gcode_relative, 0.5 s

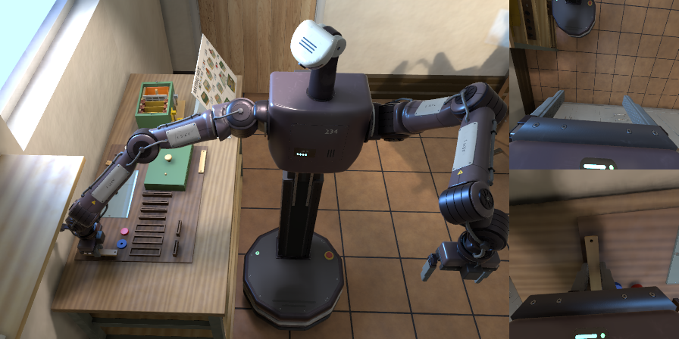R 276 -747 898, 0 0 -100, -100 -1 0, 21. L 545 285 1344, 0 0 -100, 0 100 0, 110. Base. Camera 997 -147 2266, -63 -3 -77, -4 100 -1

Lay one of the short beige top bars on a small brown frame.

T1 G91 G1 X-54.2 Y0.1 Z76.5 A0.0 B0.0 C0.0 S12.7
T2 G91 G1 X-0.7 Y0.1 Z0.3
